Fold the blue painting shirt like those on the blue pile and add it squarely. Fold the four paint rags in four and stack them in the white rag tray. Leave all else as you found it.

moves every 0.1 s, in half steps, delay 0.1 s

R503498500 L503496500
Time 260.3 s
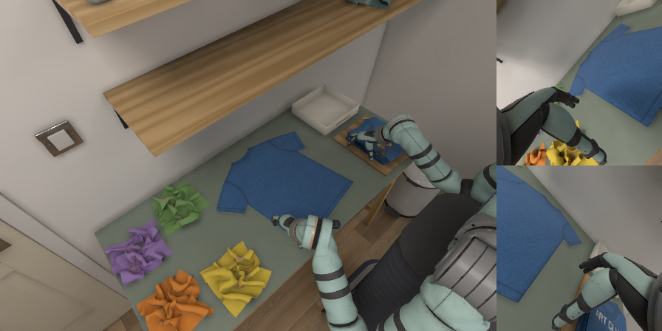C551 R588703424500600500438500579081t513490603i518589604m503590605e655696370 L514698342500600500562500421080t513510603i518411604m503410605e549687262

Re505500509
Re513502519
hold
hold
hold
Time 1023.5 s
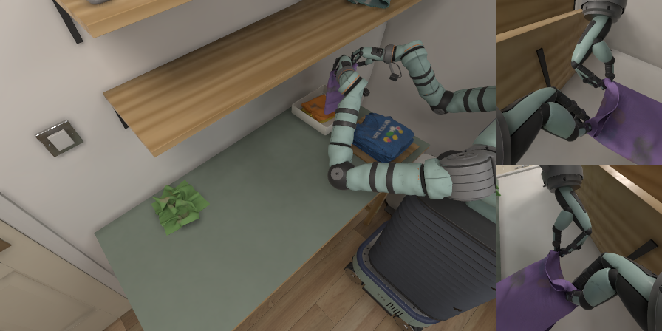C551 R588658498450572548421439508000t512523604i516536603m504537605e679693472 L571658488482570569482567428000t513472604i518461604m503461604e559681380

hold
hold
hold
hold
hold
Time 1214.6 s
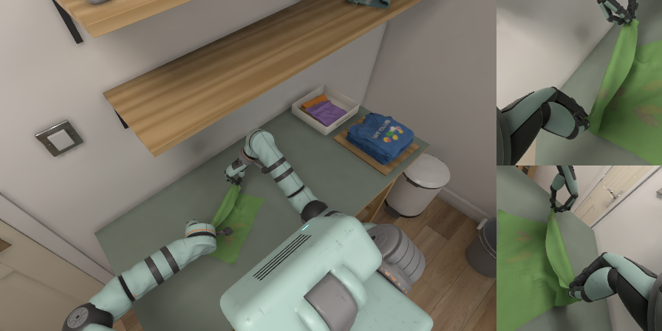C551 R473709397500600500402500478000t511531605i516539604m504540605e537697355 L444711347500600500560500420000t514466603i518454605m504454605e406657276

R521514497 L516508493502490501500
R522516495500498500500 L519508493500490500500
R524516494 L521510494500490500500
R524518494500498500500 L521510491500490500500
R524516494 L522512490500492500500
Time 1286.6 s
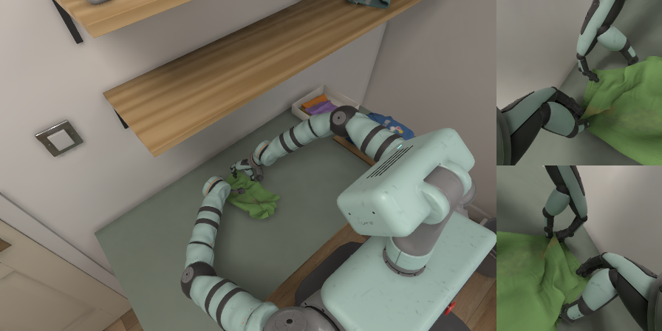C551 R477731419497600499408498539060t513501604i517571605m503576605e558643401 L457730402504600504530503405000t514465603i517453605m503454604e454681304

R502498501500514500500t500521499i500489499m500494500
R499500502500516500500t501520499
R497500503502514501500t501514498i500493499m500494499
R497498503502514501500t500507499i500495500m500494500
R497498503500516500500t500502499i500497500m500495500
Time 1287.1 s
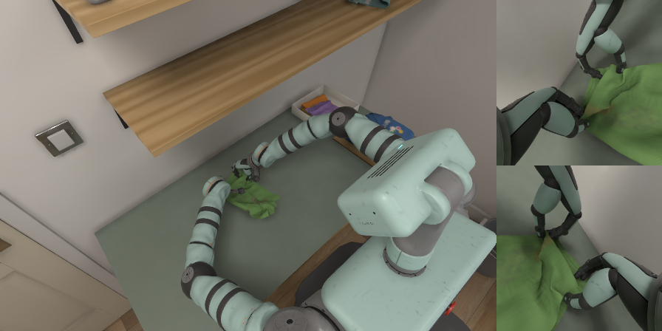C551 R476731420497600500414498551029t513522603i517559604m504567605e557644401 L457730402504600504530503405000t514465603i517453605m503454604e454681304

R497498503500516500500m500496500
R499498502500514500500t500499500
R499496502500514500500t500498501i500501501
R499496502500512500500t500498501
Rt500498501
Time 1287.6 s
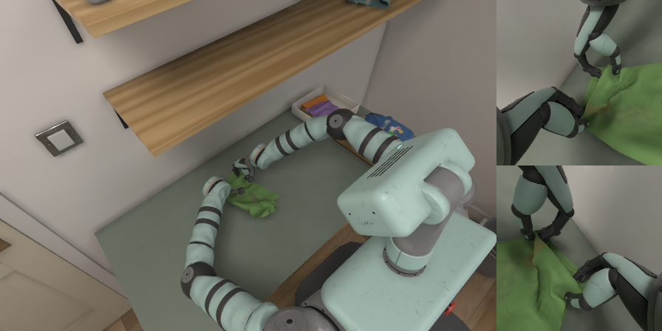C551 R475731422498600499422499562028t513520604i517557605m504564605e555645399 L457730402504600504530503405000t514465603i517453605m503454604e454681304

hold
R504498498m500499500
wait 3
R500496500493500489500m500499501
R499494502487500478500i500502500
R497492500484500476500t500499500i500503500m500498500
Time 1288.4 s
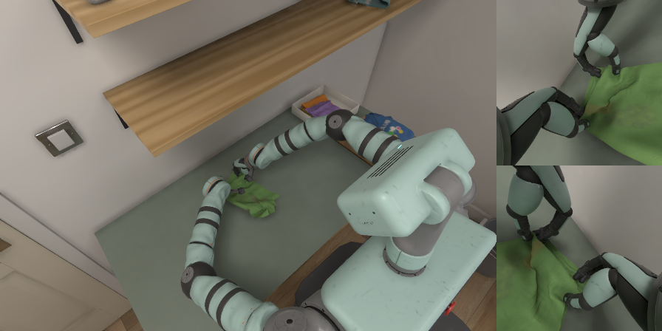C551 R475730422503600496422505563028t513519604i518557605m504562605e553646398 L457730402504600504530503405000t514465603i517453605m503454604e454681304

R498492499482500477500
R500494500489500485500i500503500
R499494504m500499500
R498496506
R498498506
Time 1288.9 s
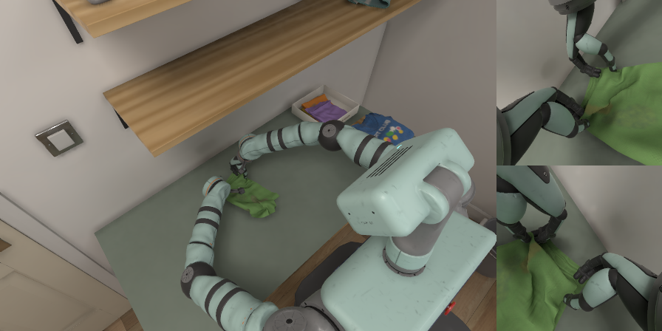C551 R474729423517598487424522561030t513518604i518561605m504561605e550652394 L457730402504600504530503405000t514465603i517453605m503454604e454681304

R496496505
R498496506i500501501
R498498506
R496496505
R496496505i501500500
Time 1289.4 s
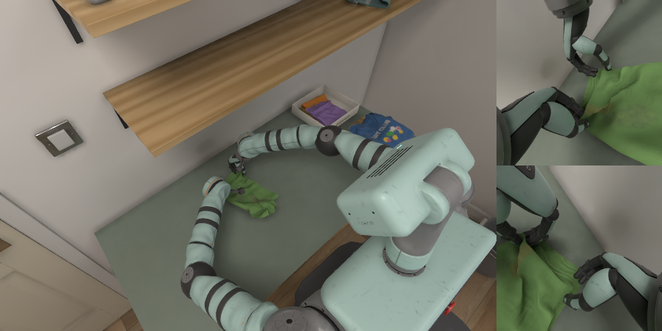C551 R473729425517598487424522561029t513518604i518560606m504560605e548655391 L457730402504600504530503405000t514465603i517453605m503454604e454681304

R499496504i500500499
R502496501
hold
hold
hold
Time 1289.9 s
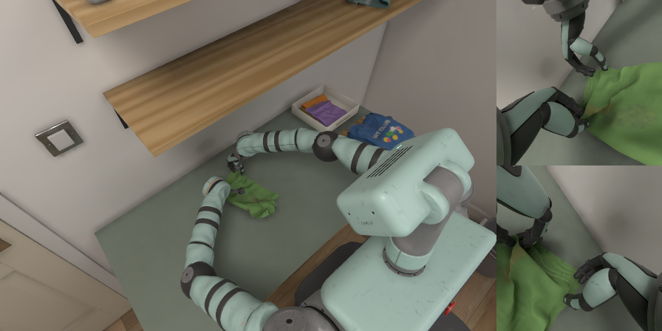C551 R472729426517598487424522561030t513518604i518561605m504560605e546657390 L457730402504600504530503405000t514465603i517453605m503454604e454681304

Ri500500501
hold
R505494497
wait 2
R503492497500498503500t500502500i500496500m500498500
R498490496502498504500t500503500i500497499m500499500
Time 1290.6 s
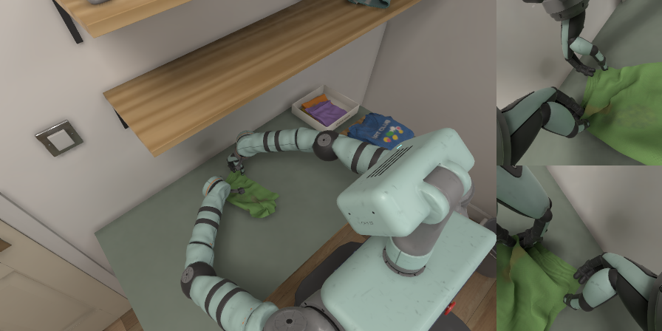C551 R472729426516598487423521561029t513519604i518560606m504560605e547656390 L457730402504600504530503405000t514465603i517453605m503454604e454681304

R495490493503498505500t500509498i500493498m500497499
R495490493503496505500t501515496i500490497m500495498
R495490493504494508500t500500501i500500501m500499501
R495492493505494509500t500498501i500502501m500500501
R497498495505496509500t500503500i500499500m500498500
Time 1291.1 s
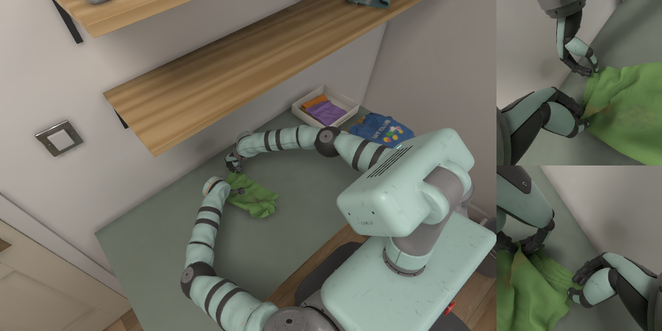C551 R469727426510599491420514558018t513526604i518554605m504557605e548654392 L457730402504600504530503405000t514465603i517453605m503454604e454681304

R498502493505496509500t499497500i500502500m500499500
R501506493504496508500t499496501
R502508494504496508500e502504501
R504508495502496507500e500504500
R504504495502498504500t500499500
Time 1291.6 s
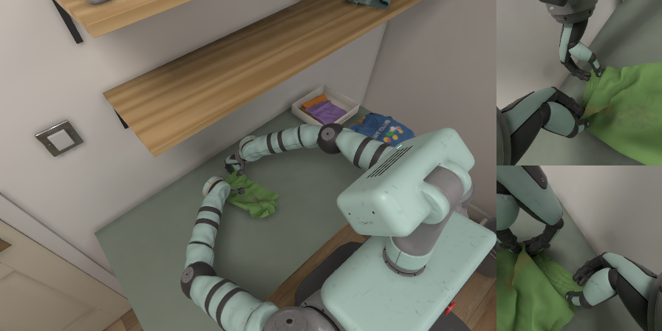C551 R468730425503600494417506556021t512523605i518556605m504556605e550653394 L457730402504600504530503405000t514465603i517453605m503454604e454681304

R503500497
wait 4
R503498497m500501501
Rm500502501
R503498497
hold
hold
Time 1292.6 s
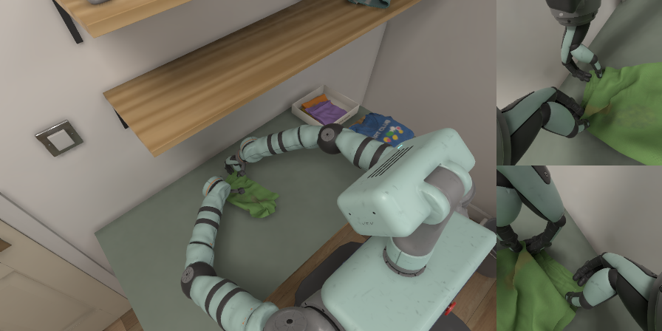C551 R468731425502600495417505556021t512522604i518556605m504555605e550653394 L457730402504600504530503405000t514465603i517453605m503454604e454681304

Rt500505500i500497500m500496500
hold
Ri500497500m500496500
Rt500504500i500496500m500496500
Rt500504500m500496500
Rt500504500i500496500m500496500
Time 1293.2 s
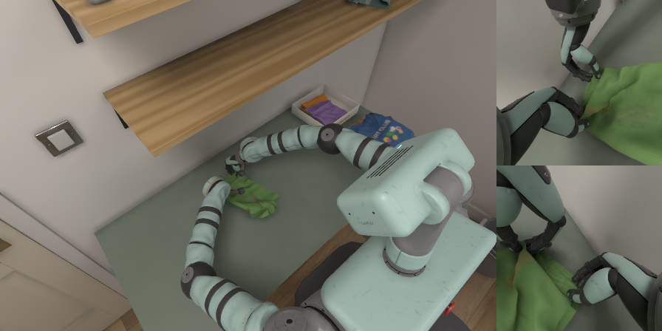C551 R468731425502600495417505556010t512528605i518551605m504550605e550653394 L457730402504600504530503405000t514465603i517453605m503454604e454681304

Rt500505500i500496500m500496500
Rt500505500i500496500m500496500
Rt500505500i500495500m500495500
Rt500506500i500495500m500495500
Rt500507500i500494500m500495500
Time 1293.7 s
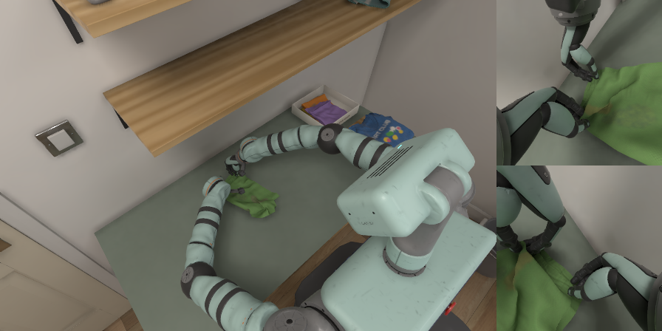C551 R468730425502600495417505556001t513533605i518548606m504544605e550653394 L457730402504600504530503405000t514465603i517453605m503454604e454681304

Rt500507499i500493499m500495500
Rt500507499i500492498m500494500
Rt500508498m500496499
Rt501514495i499491496m500495497
Rt502521492i498487494m501493496
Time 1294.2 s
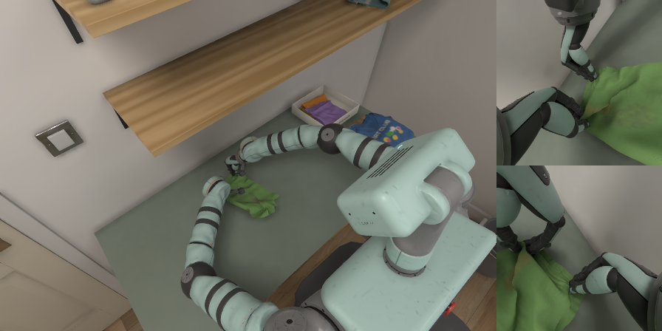C551 R468730425502600495417505556000t512536605i518542605m503541606e550653394 L457730402504600504530503405000t514465603i517453605m503454604e454681304

Rt503522491i498487494
R507500495
R508500494t503520492
R508500494498500499500
R508500494
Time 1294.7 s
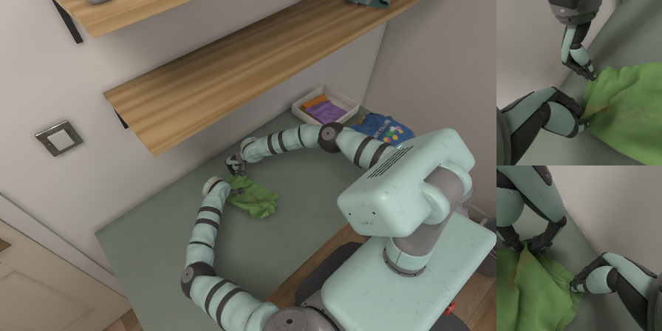C551 R468730424503600494417505556000t511538605i516543605m505541606e550652394 L457730402504600504530503405000t514465603i517453605m503454604e454681304

R508500494
R509500495498500499500
R509500495
R508500494
hold
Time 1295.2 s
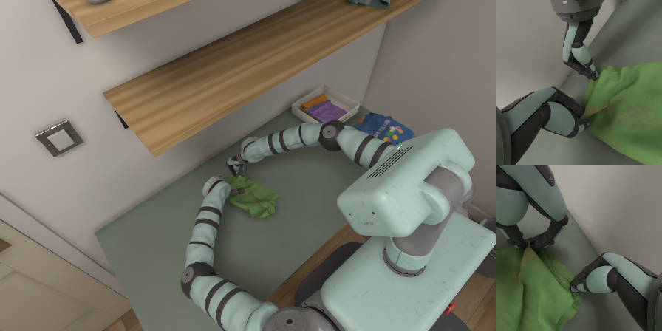C551 R469730424503600494417506555000t511538605i516543605m505541606e551651395 L457730402504600504530503405000t514465603i517453605m503454604e454681304

hold
hold
R505496497
R505490497
R505482497
R505478497
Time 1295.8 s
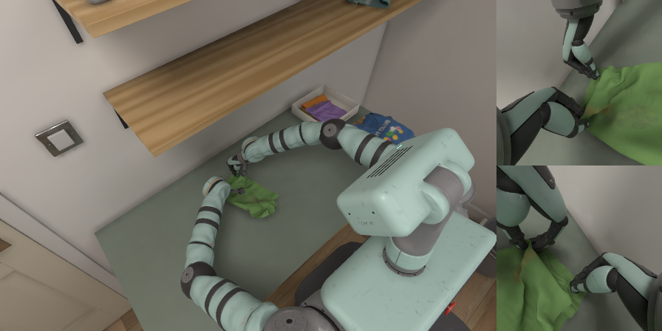C551 R470729423504600494417507555000t511539605i516543606m505541606e552649396 L457730402504600504530503405000t514465603i517453605m503454604e454681304

R505484497
R503492497
hold
hold
Rt501498500i501499500m499501499
Rt501497499i502500500m498502499
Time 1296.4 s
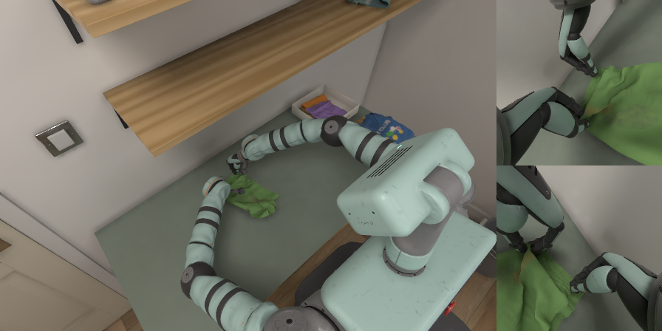C551 R470727423504600494417507556000t511539605i517543606m505541606e552648396 L457730402504600504530503405000t514465603i517453605m503454604e454681304

Rm498502500
hold
R504494495t500499500i500502501m500502501
R507488495t500490501i501513502m500511501
R508484494500502500500t501477501i501523503m500522501
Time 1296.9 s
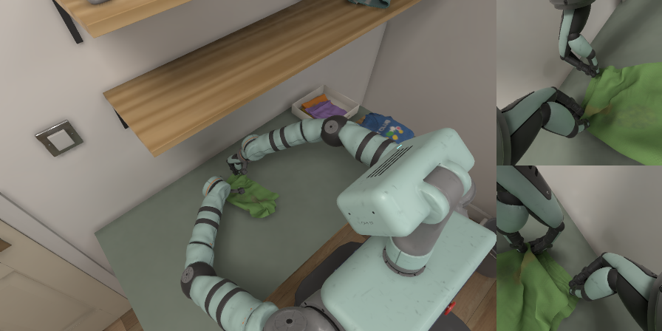C551 R470727423504600494417506555000t511534604i518543606m503544606e552647397 L457730402504600504530503405000t514465603i517453605m503454604e454681304

R507486488498504499500t501472500i500528500m500529500
R511490483498506499500t501479499i499518499m501521499
R515492482497508500500i499512497m501511498
R515492482497508500500t501496499i499505498
R514494480498508499500
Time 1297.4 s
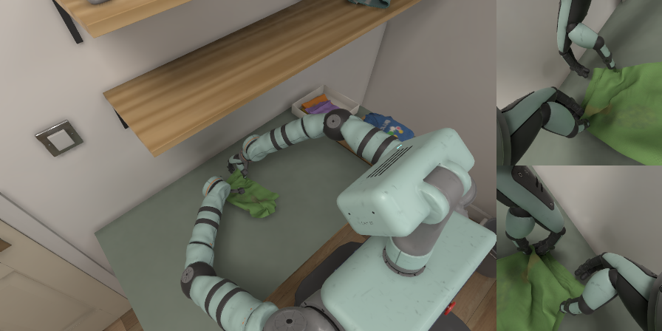C551 R473725420503600492420508560054t512506605i518571606m503573606e553641398 L457730402504600504530503405000t514465603i517453605m503454604e454681304

R513496485497506497500
R508498491495504496500
R505500494495502496500
R505502494495500493500
R504504495495500493500
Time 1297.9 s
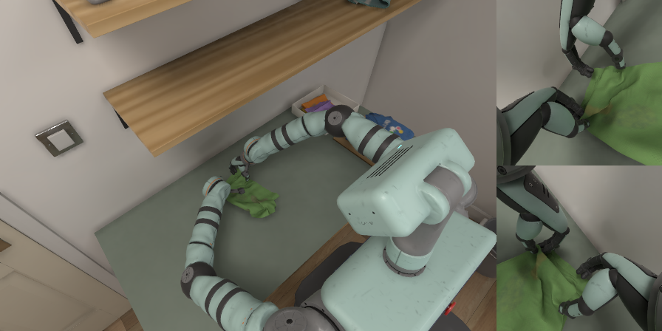C551 R475725417506599488423512563055t513505604i518573605m503573605e553640398 L457730402504600504530503405000t514465603i517453605m503454604e454681304

R503506497495500493500
R502508494494500495500
R504510495495500496500
R503508500498500496500
R503506500498500496500
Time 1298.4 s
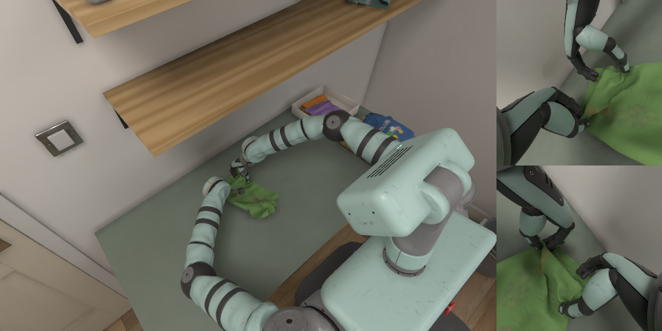C551 R475728417512598484424519562055t513505604i518573605m503573605e552645397 L457730402504600504530503405000t514465603i517453605m503454604e454681304

R501504498
hold
R503498497
hold
hold
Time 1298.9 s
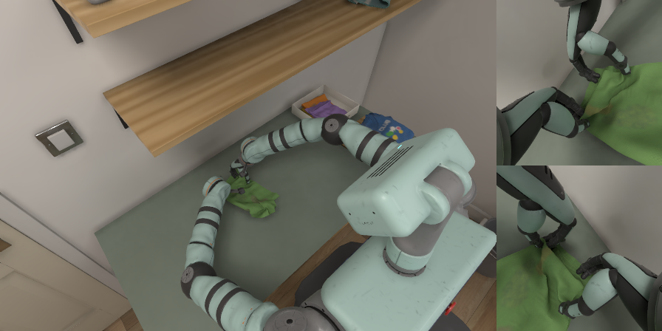C551 R475729417513598483424521562055t513505604i518573605m503573605e552646396 L457730402504600504530503405000t514465603i517453605m503454604e454681304

R501500498505500507500t500502500i500499500
R501502498509500511500t500507500i500496500m500498500
R503502500511498512500t500503500i500497500m500498500e497486497
R504502498510498513500t500506500i500496500m500498500
Rt500511499i500493500m500496500
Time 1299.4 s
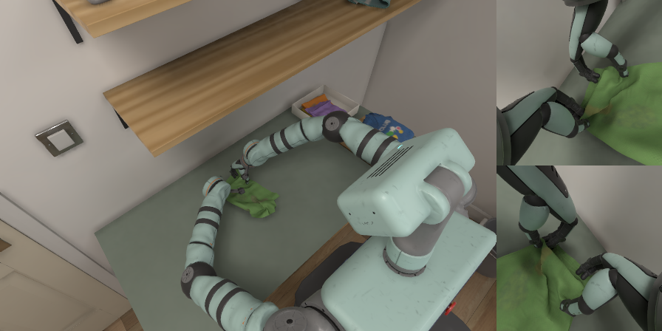C551 R475730417505599490422510562048t513509604i518570605m503571605e552642396 L457730402504600504530503405000t514465603i517453605m503454604e455681304

Rt500512499i500492500m500496500
Rt500507500m500496500
R503498497m500496500
Rm500496500
Ri500499500
